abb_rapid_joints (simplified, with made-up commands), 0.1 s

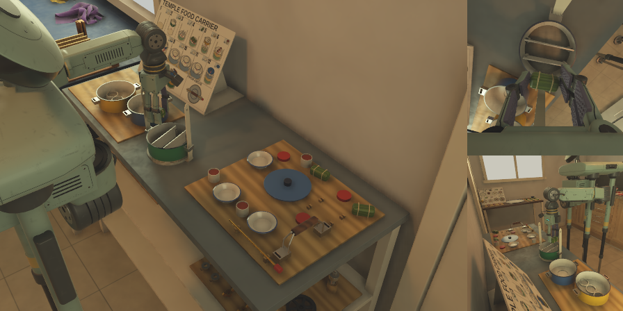R joints -96 104 82 101 75 95 53, 582 343 917, 0 0 -100, -86 -51 0, 55. Torso joints 614. Base. Camera 36 -776 1742, 46 63 -63, 80 -59 0
MoveAbsJ [-96.3,104.0,82.3,101.1,74.6,94.6,53.0], v10, fine, tool0;
g_MoveTo 55.3;
Set_torso [614.2];
Set_base [0.0,0.0,0.0];

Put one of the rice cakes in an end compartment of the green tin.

MoveAbsJ [-96.6,101.2,85.5,103.1,77.9,91.6,52.3], v300, fine, tool0;
g_MoveTo 54.4;
